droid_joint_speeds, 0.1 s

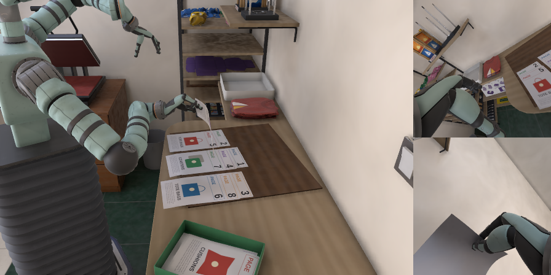R joints 26 55 -46 124 89 123 -125, 479 -336 256, 79 -46 -41, 22 -40 89, 0, tips 12 33 106, 14 44 106, 5 37 59. L joints 115 50 -86 109 107 -92 114, 466 39 366, 0 0 -100, -100 0 0, 81, tips 13 10 103, 18 -89 104, 3 -90 105. Torso joints 344. Base. Camera -56 -1208 722, 47 73 -49, 84 -54 0

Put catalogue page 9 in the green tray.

[-0.44, 0.86, 0.28, 0.24, 0.35, 0.11, 0.49, 1.00, 0.000, 0.000, 0.000, 0.000, 0.000, 0.000, 0.000, 0.000, 0.000, 0.01, 0.00, 0.00, 0.00, 0.01, -0.01, -0.01, 0.00, 0.000, 0.000, 0.000, 0.000, 0.000, 0.000, 0.000, 0.000, 0.000, -0.005, 0.000, 0.000, 0.00]
